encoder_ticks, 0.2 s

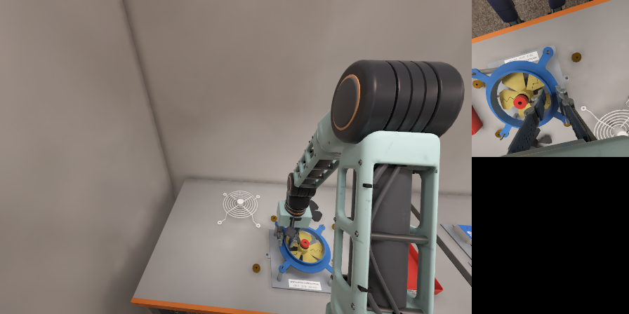R joints 0 30 1 125 -1 26 1, 418 4 913, -1 0 -100, -1 100 0, 26. Torso joints 422. Base. Camera 7 144 1575, 81 9 -59, 11 -99 0
2052,2384,2060,3467,2036,2345,2057,26,422,0,0,2048

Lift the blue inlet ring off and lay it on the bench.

2050,2387,2059,3467,2035,2342,2058,26,422,0,0,2048
